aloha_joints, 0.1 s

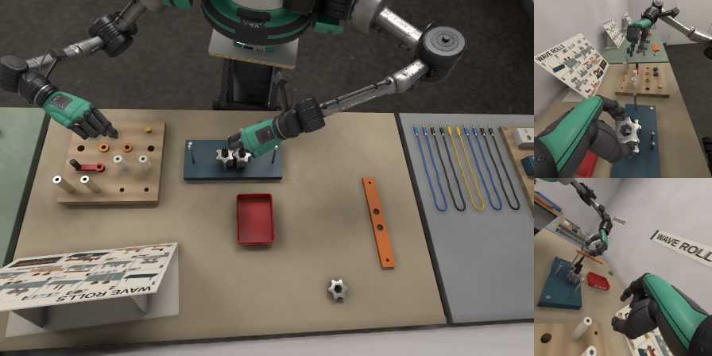R joints 18 42 16 94 105 -93 -60, 447 -313 217, 17 48 -86, 29 81 51, 19, tips 15 23 124, 15 71 126, 6 43 74, -10 40 66, -22 39 60. L joints 104 54 -108 118 115 -39 7, 378 26 187, -37 -29 -88, -63 78 1, 39, tips 15 -20 124, 23 -74 125, 7 -73 125, -10 -42 56, -22 -42 51. Torso joints 319. Base. Camera 817 74 924, -41 3 -91, -13 99 9
[1.807, 0.951, -1.885, 2.052, 2.006, -0.672, 0.122, 0.41, 0.015, -0.020, 0.124, 0.023, -0.074, 0.125, 0.007, -0.073, 0.125, -0.010, -0.042, 0.056, -0.022, -0.042, 0.051, 0.316, 0.737, 0.284, 1.644, 1.832, -1.629, -1.050, 0.20, 0.015, 0.023, 0.124, 0.015, 0.071, 0.126, 0.006, 0.043, 0.074, -0.010, 0.040, 0.066, -0.022, 0.039, 0.060, 0.319, 0.000, 0.000, 0.000]

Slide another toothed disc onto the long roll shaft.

[1.782, 0.928, -1.898, 2.047, 1.961, -0.635, 0.151, 0.26, 0.017, -0.041, 0.119, 0.023, -0.063, 0.123, 0.006, -0.063, 0.122, -0.011, -0.043, 0.056, -0.022, -0.042, 0.051, 0.306, 0.732, 0.284, 1.640, 1.828, -1.627, -1.061, 0.20, 0.015, 0.022, 0.124, 0.014, 0.071, 0.126, 0.006, 0.043, 0.074, -0.010, 0.040, 0.065, -0.021, 0.039, 0.059, 0.324, 0.000, 0.000, 0.000]
